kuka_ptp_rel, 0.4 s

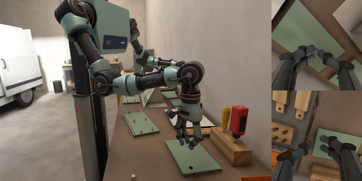R joints 26 3 78 3 -104 -140, 553 -258 148, 0 0 -100, -76 65 0, 13, tips 0 -16 146, 12 15 147, -12 14 146. L joints -8 46 92 44 -86 -18, 369 489 88, -5 3 -100, -94 34 6, 3, tips 0 10 145, 12 -11 146, -12 -9 147. Torso joints 819. Base. Camera 618 -749 458, -44 86 -25, 89 45 -4

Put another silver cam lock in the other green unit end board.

R: GRIP(13.3)
L: PTP_REL {A1 -0.15, A2 6.30, A3 -10.88, A4 8.37, A5 7.30, A6 -32.73}
L: GRIP(0.0)
